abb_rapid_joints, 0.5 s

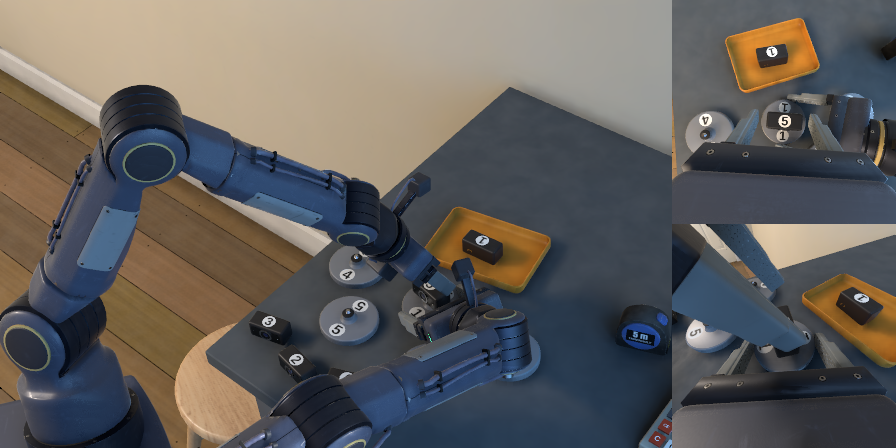R joints -22 91 -4 27 48 68 79, 585 247 888, -22 82 -52, 97 26 1, 89. L joints -30 39 -39 99 -23 21 43, 581 259 953, 46 20 -86, 41 -91 0, 72. Torso joints 525. Camera 357 -824 2162, 7 71 -70, 97 -20 -11
T_ROB_R: MoveAbsJ [-22.5,91.4,-4.4,26.9,47.8,68.4,78.7], vmax, fine, tool0;
T_ROB_R: g_MoveTo 88.6;
T_ROB_L: MoveAbsJ [-29.6,39.2,-38.6,99.3,-23.5,20.8,43.0], vmax, fine, tool0;
T_ROB_L: g_MoveTo 72.2;
Set_torso [524.8];

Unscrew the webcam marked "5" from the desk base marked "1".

T_ROB_R: MoveAbsJ [-22.5,91.3,-4.3,27.0,47.9,68.5,78.6], vmax, fine, tool0;
T_ROB_R: g_MoveTo 73.2;
T_ROB_L: MoveAbsJ [-28.9,43.1,-38.8,99.7,-23.0,17.4,44.4], vmax, fine, tool0;
